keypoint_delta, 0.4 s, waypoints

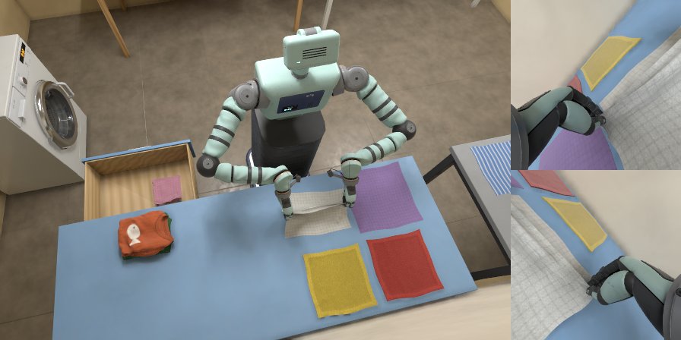R 141 1274 394, 0 100 -3, 22 -3 -98, 0, tips 14 37 102, 18 46 105, 4 43 103. L 398 1274 446, 1 100 -2, -22 2 98, 0, tips 15 -37 102, 17 -49 105, 3 -43 103. Base. Camera 2147, 0 90 43, 100 0 0

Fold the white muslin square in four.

R502450487501500493501499493t503526485i498480490m500493496 L498450490505501493505500494t502475485i500522490m500504498 B500500500
